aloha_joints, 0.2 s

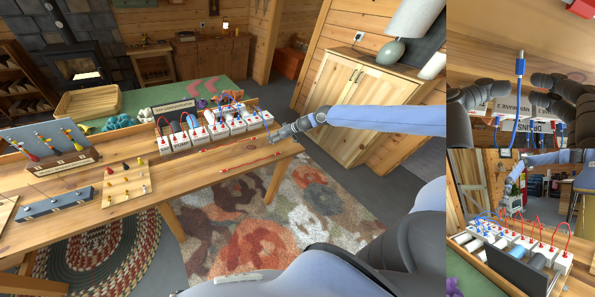R joints 83 75 -110 99 -26 -4 -5, 798 -544 54, 57 24 -78, -40 92 -2, 24, tips 0 -24 158, 15 23 160, -15 23 160. Torso joints 756. Base. Head -16 46. Camera 118 -17 761, 67 -19 -71, -28 -96 0
[1.456, 1.318, -1.915, 1.729, -0.458, -0.074, -0.081, 0.16, 0.000, -0.024, 0.158, 0.015, 0.023, 0.160, -0.015, 0.023, 0.160, 0.756, 0.000, 0.000, 0.000, -0.279, 0.801]

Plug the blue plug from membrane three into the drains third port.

[1.425, 1.296, -1.917, 1.705, -0.424, -0.076, -0.086, 0.16, 0.000, -0.024, 0.158, 0.015, 0.022, 0.160, -0.015, 0.023, 0.160, 0.756, 0.000, 0.000, 0.000, -0.279, 0.801]
